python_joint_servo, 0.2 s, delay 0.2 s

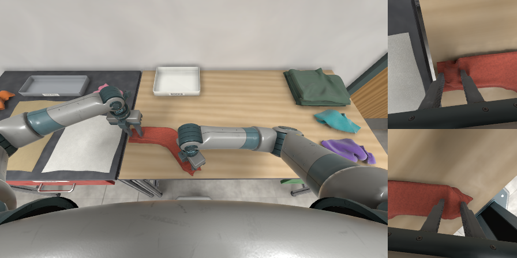R joints 42 15 -84 121 46 -106 153, 342 14 817, 0 0 -100, -83 -56 0, 40. L joints 47 52 -71 112 60 -84 58, 493 290 817, -1 -1 -100, 1 -100 1, 40. Torso joints 801. Base. Head 0 60. Camera 121 2 1509, 50 0 -87, 0 -100 0
right.servo_j([0.738, 0.258, -1.458, 2.117, 0.797, -1.850, 2.669])
right.gripper.move(0.040)
left.servo_j([0.819, 0.903, -1.246, 1.958, 1.056, -1.473, 1.009])
left.gripper.move(0.040)
torso.move(0.801)
base.move(0.000, 0.000, 0.000)
head.move(0.001, 1.045)

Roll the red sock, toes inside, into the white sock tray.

right.servo_j([0.738, 0.259, -1.456, 2.128, 0.801, -1.859, 2.676])
left.servo_j([0.843, 0.910, -1.260, 1.970, 1.070, -1.478, 1.019])
